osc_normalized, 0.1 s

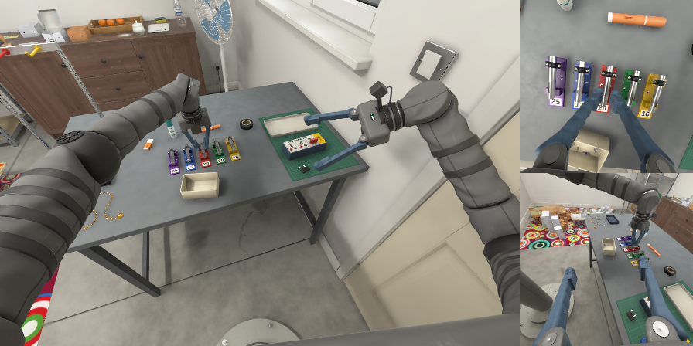R 507 -188 257, 14 88 -45, 96 -1 28, 124. L 750 155 62, 17 3 -99, 22 -98 1, 14. Camera 98 -8 624, 65 -7 -75, -10 -100 0

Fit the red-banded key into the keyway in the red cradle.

[0.000, 0.000, 0.000, 0.000, 0.000, 0.000, -1.00, -0.057, -0.013, 0.093, -0.005, -0.038, 0.003, 0.77]
